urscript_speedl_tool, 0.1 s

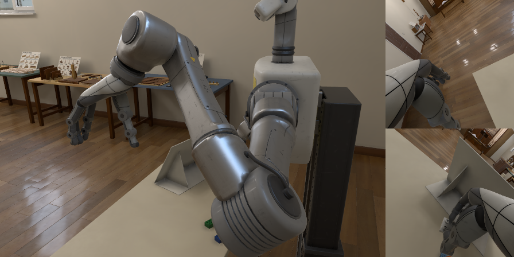R 156 760 1524, 0 100 0, -94 0 35, 13, tips 16 31 122, 18 71 124, 7 49 69, -11 47 61. L -182 250 631, 0 100 0, 97 0 -24, 104, tips 9 10 133, 25 -112 135, 6 -113 135, -11 -113 131. Base. Camera 917, -1 34 94, 100 2 0

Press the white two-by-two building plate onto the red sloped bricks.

speedl(in_tool([-0.133, -0.042, -0.033, 0.00, -0.03, 0.08]), a=5) # right
rq_move(255) # right
set_thumb([0.000, 0.000, 0.000]) # right
set_index([0.000, 0.000, 0.000]) # right
set_middle([0.000, 0.000, 0.000]) # right
set_ring([0.000, 0.000, 0.000]) # right
speedl(in_tool([0.000, 0.000, 0.000, 0.00, 0.00, 0.00]), a=5) # left
rq_move(0) # left
set_thumb([0.000, 0.000, 0.000]) # left
set_index([0.000, 0.000, 0.000]) # left
set_middle([0.000, 0.000, 0.000]) # left
set_ring([0.000, 0.000, 0.000]) # left
set_base([0.000, 0.000, 0.00])
